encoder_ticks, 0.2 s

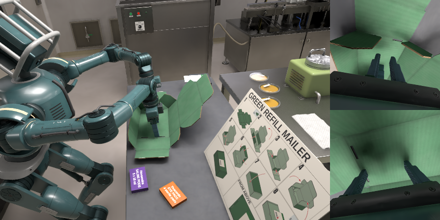R joints 99 14 -98 83 -86 84 -111, 504 -18 16, 11 0 -99, 2 100 0, 90. L joints 95 40 -85 99 95 -80 -33, 498 115 60, 15 -26 -95, 99 -2 16, 24. Torso joints 257. Base. Camera 522 -849 648, 2 84 -55, 100 -6 -5
3180,2212,935,2992,1072,3000,789,90,3130,2503,1082,3169,3133,1133,1672,24,257,0,0,2048

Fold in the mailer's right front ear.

3161,2212,923,2995,1061,2982,787,90,3129,2500,1081,3163,3135,1132,1669,24,256,0,0,2048
